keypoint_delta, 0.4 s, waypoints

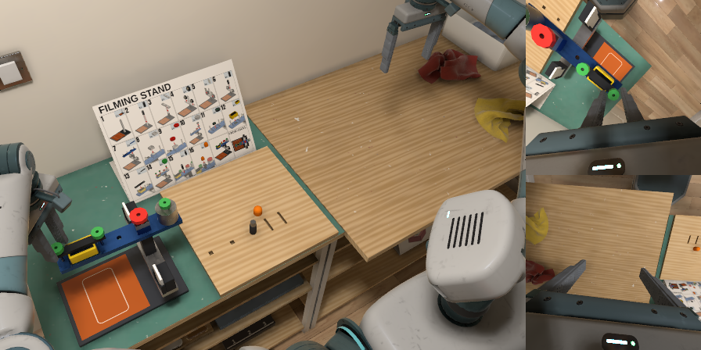R 399 775 1062, 0 100 0, -90 0 -44, 128. L -412 860 521, 0 100 0, -19 0 -98, 35. Camera 1123, 1 76 64, 100 -2 0

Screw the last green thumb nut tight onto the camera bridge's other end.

R500500500500500500501501500 L500500500552500518449501483
